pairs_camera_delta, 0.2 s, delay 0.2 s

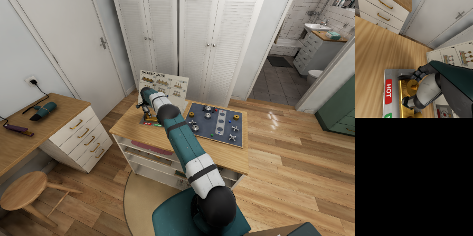R -224 -26 1032, 20 81 55, -54 -38 75, 50, tips 15 14 124, 23 79 125, 6 79 125. Base. Head -21 46. Camera 774, -1 -70 -71

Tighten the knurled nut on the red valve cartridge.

position x=+0 y=-1 z=+1 grip=+1 thumb thumb_x=+0 thumb_y=+0 thumb_z=+0 index index_x=+1 index_y=+1 index_z=+0 middle middle_x=+0 middle_y=+0 middle_z=+0 | base forward=+0 left=+0 turn_left=+0.0
